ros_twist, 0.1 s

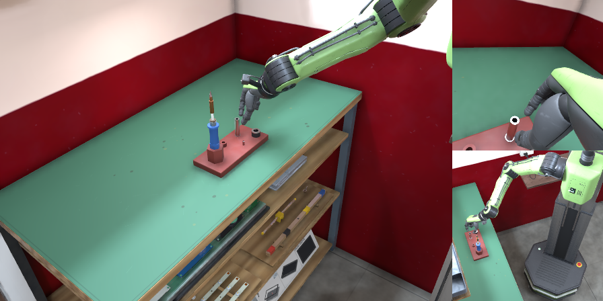R 343 -557 82, 34 -4 -94, 3 -100 5, 14, tips 14 26 124, 15 68 125, 6 43 74, -10 40 66. Base. Camera 469 439 680, -6 -81 -58, -99 11 -5

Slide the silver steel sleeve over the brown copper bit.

twist: {linear: {x: 0.044, y: -0.006, z: -0.110}, angular: {x: 0.19, y: -0.08, z: -0.04}}
gripper: {position: 0.014}
thumb: {thumb_x: 0.000, thumb_y: 0.000, thumb_z: 0.000}
index: {index_x: 0.000, index_y: 0.000, index_z: 0.000}
middle: {middle_x: 0.000, middle_y: 0.000, middle_z: 0.000}
ring: {ring_x: 0.000, ring_y: 0.000, ring_z: 0.000}
cmd_vel: {linear: {x: 0.000, y: 0.000}, angular: {z: 0.00}}
